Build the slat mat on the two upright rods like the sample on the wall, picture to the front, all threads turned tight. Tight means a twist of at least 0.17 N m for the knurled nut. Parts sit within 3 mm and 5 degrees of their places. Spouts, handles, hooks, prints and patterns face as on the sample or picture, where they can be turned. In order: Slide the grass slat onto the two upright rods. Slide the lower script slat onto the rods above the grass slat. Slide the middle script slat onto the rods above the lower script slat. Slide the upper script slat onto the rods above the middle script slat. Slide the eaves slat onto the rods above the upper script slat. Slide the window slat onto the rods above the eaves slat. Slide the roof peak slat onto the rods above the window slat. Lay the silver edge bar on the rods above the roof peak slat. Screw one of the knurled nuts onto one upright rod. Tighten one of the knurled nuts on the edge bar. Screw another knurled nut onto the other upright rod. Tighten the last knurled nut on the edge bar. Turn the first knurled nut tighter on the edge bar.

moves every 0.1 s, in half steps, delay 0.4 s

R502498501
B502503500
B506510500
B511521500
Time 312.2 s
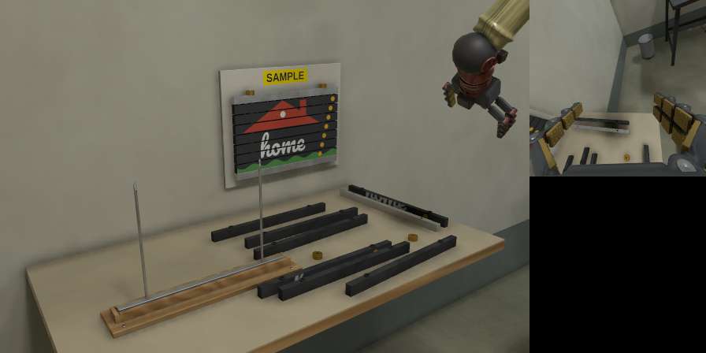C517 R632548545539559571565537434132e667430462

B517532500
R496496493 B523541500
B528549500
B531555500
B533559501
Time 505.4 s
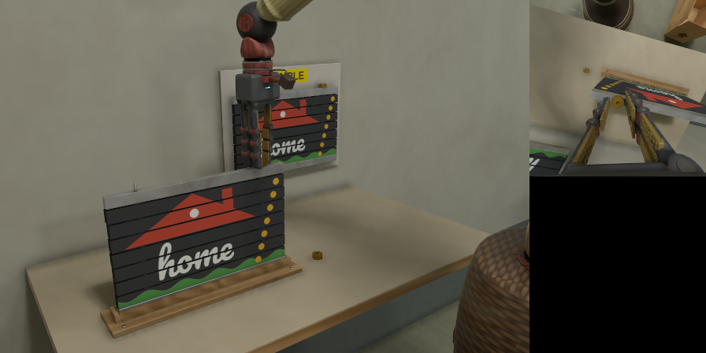C517 R496560502500600500453500412032e575445449

R502498499502382499500
R502498499500382500500
R504498501500382500500
R504496501500382500500
R504496501500382500500
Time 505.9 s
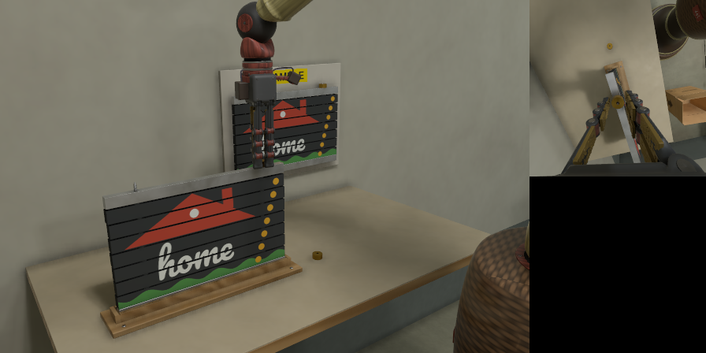C517 R496560502500600500553500415032e575445449

R502496499500382500500
R502498499500382500468
R502498499500382500500
R504498501500390500500
R504496501500428500500
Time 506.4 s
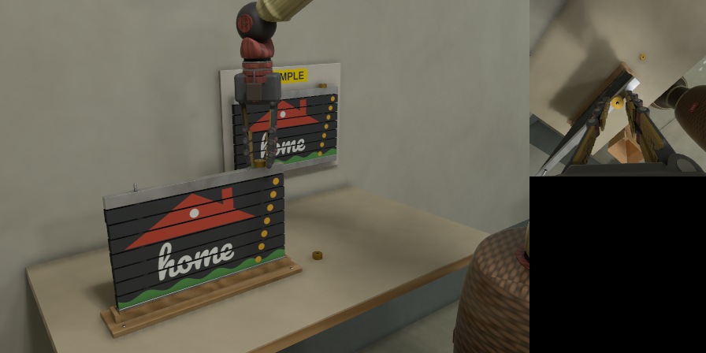C517 R496560502500600500600500503032e575445449

hold
hold
hold
R502496501501500502500
hold
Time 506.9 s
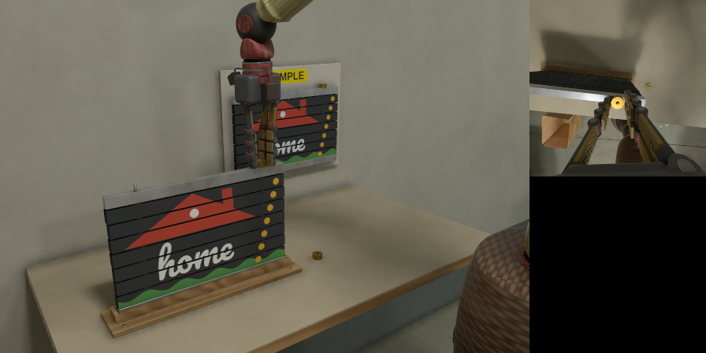C517 R496560501500600500572500570024e575445449

hold
R504496501500540500500
R504496501498580501500
R504494501498602501500
R504494501500602500500
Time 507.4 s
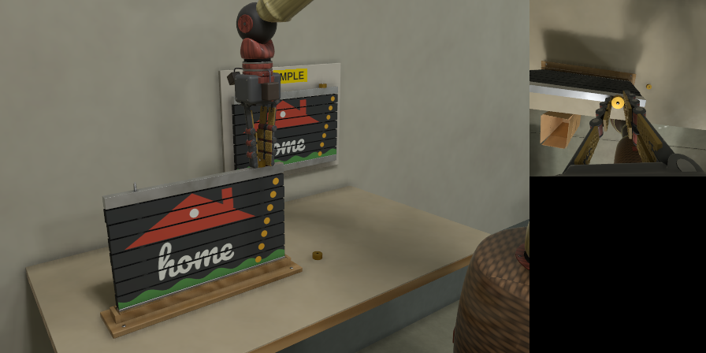C517 R496560502500600500572500570023e575445449

R502492501500602500500
R504492501500602500500
R504492501500604500500
R504492501500604500500
R504492501500602500500
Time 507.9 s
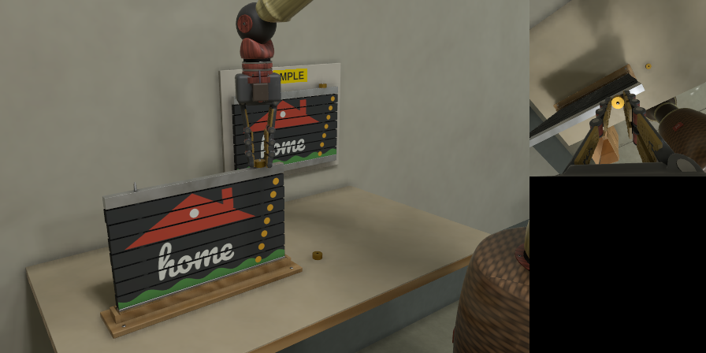C517 R496560502500600500600500496023e575445449

R504492501500602500500
R504492501500602500500
R504492501500602500500
R504492501500602500500
R502492501500596500500
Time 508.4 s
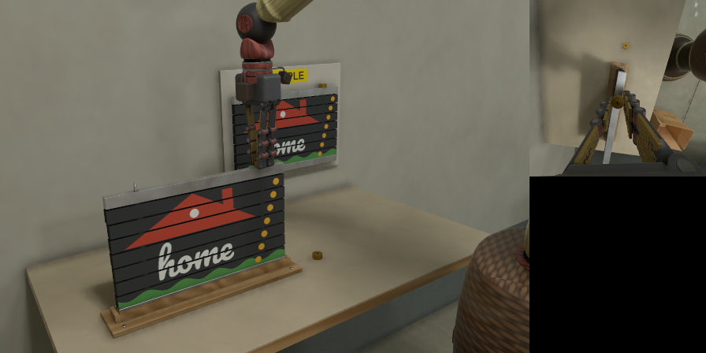C517 R496560501500600500558500419023e575445449

R502492501500562500500
R502492501500526500500
hold
hold
R504492499500542500500
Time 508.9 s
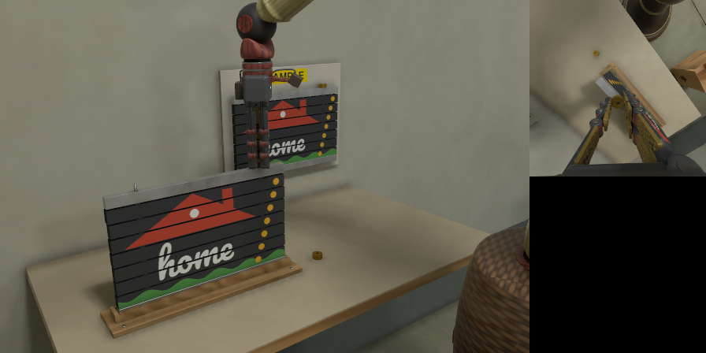C517 R496560502500600500482500402023e575445449

R504492499500586500500
R504492499500608500500
R502492501500610500500
R502492501501612502500
R502492501501612502500
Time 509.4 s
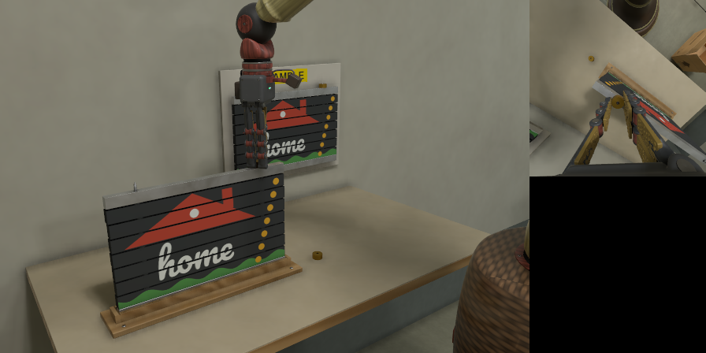C517 R496560502500600500453500412023e575445449

R504492499500610500500
R504492499498604501500
R502492499498568501500
R502492499501528502500
hold
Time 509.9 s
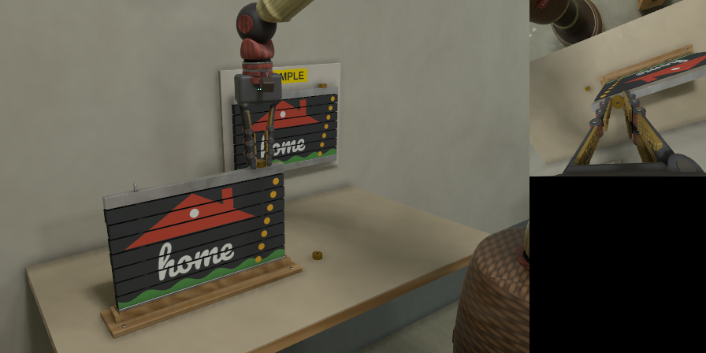C517 R496560502500600500402500481023e575445449

hold
hold
R502492501498538501500
R502492501498576501500
R502492499500596500500
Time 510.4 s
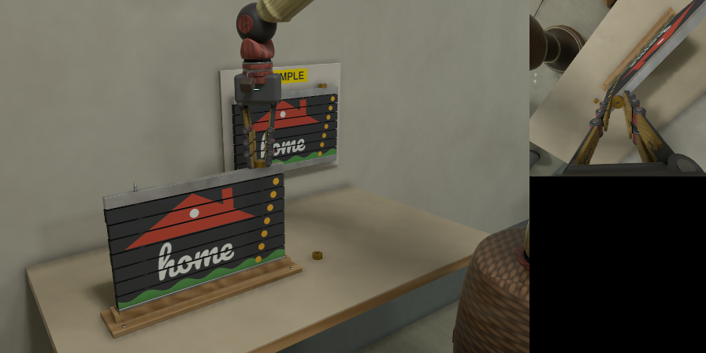C517 R496560502500600500402500520023e575445449

R504492499501598502500
R504492499501598502500
R502492499501598502500
R502492501500598500500
R502492501500598500500
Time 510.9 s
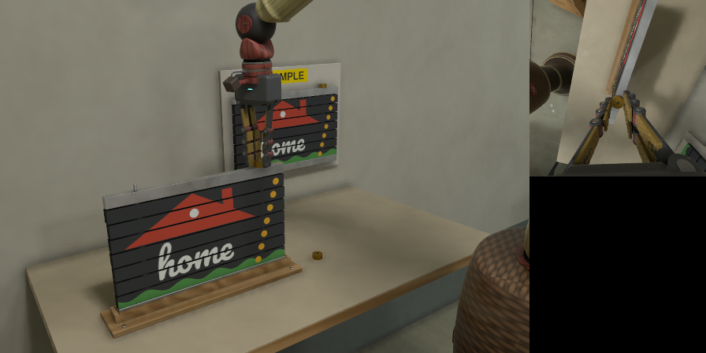C517 R496560502501600500425500566023e575445449

R502492499501598502500
R504492499501590502500
R504492499501558502500
R502492501500524500500
R502492501
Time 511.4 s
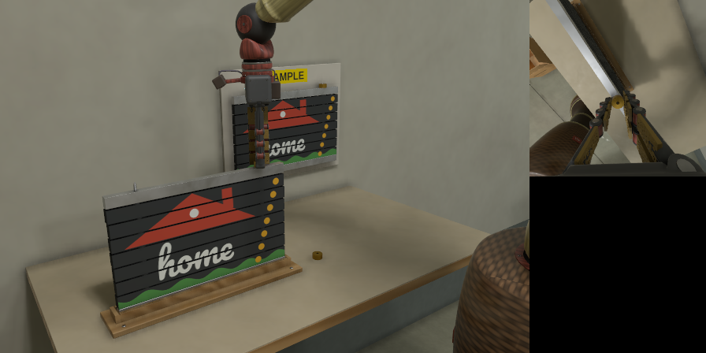C517 R496561502501600500510500599023e575445449

hold
hold
R504492499501500502510
R504492499501500502509
hold
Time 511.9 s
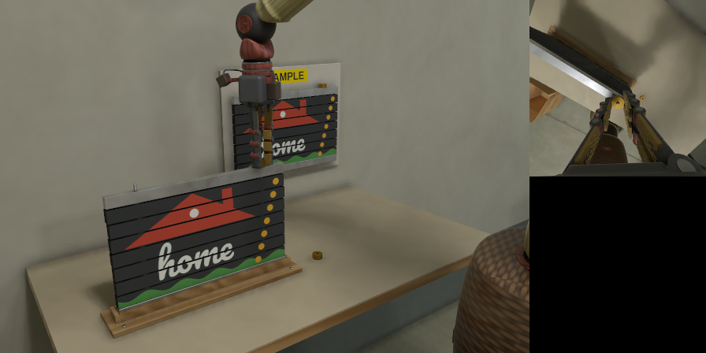C517 R496561502501600500536500593023e575445449

R502492501
hold
hold
hold
hold
hold
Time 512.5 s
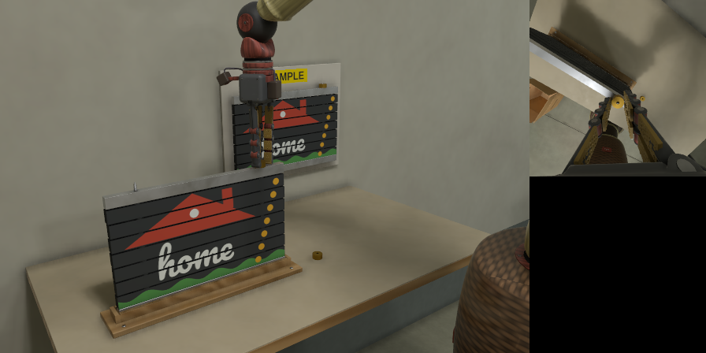C517 R496559502500600500536500593032e575445449

R504496499500454500500
R504496499500408500500
R502498499500384500500
R502498501500382500500
R504498501500382500500
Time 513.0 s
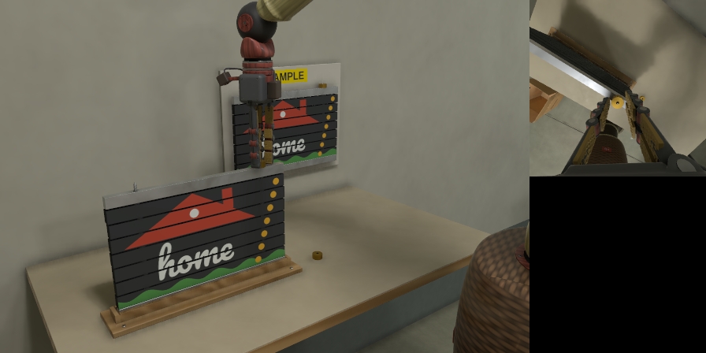C517 R496560502500600500534500594032e575445449

R504496501500382500500
R504496499500382500500
R502496499502382499500
R502498501502382499500
R504498501500382500500
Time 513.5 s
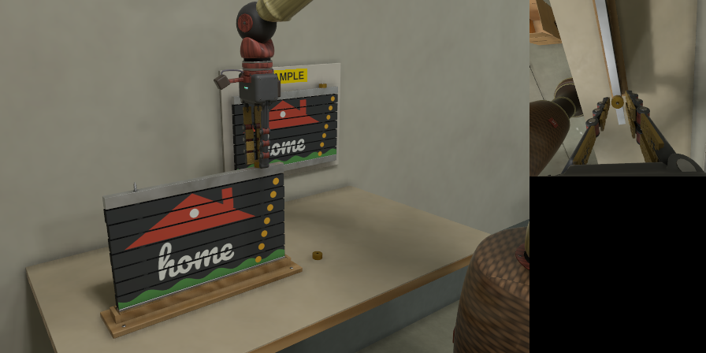C517 R496560502500600500438500578032e575445449

R504498501500382500500
R504496501500382500500
R502496499500382500500
R502496499500382500500
R502498499500382500500
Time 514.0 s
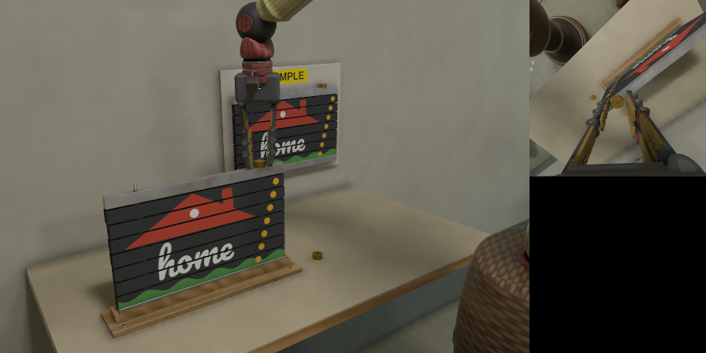C517 R496560502500600500401500486032e575445449

R504498501500382500500
R504496501500382500500
R504496501502382499500
R502496501502382499500
R502498499500382500500
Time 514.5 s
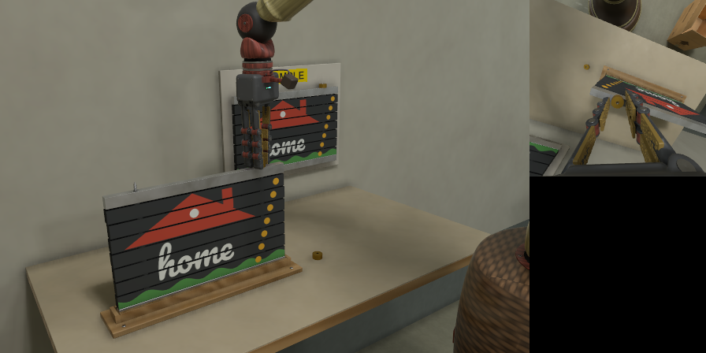C517 R496560501500600500463500407032e575445449

R502498499500384500500
R504498501500384500500
R504496501500382500500
R504496499500382500500
R502496499500382500500
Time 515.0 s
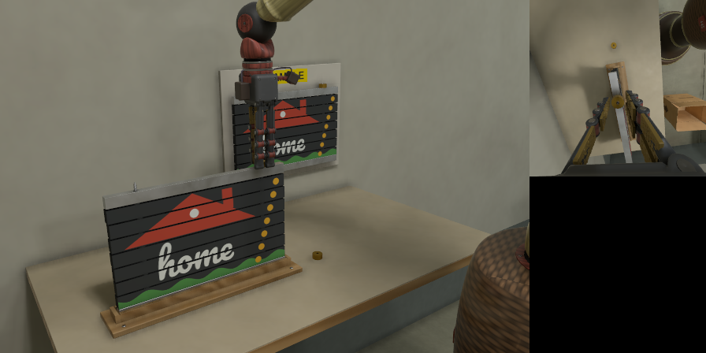C517 R496560502500600500562500421032e575445449

R502498499500382500468
R502498501500382500500
R504498501500390500500
R504496501501428502500
hold
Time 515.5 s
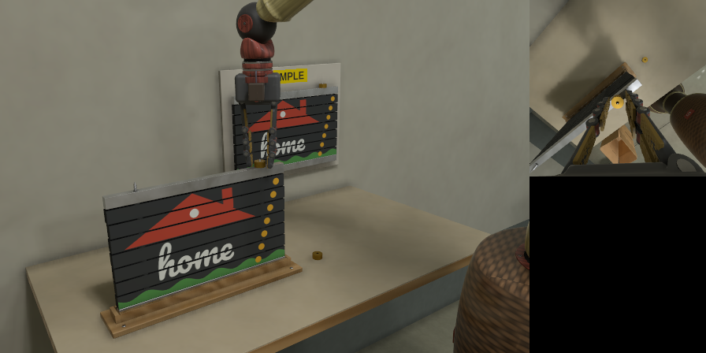C517 R496560502500600500599500513032e575445449

R504496499500496500500
hold
hold
hold
R502494501500536500500
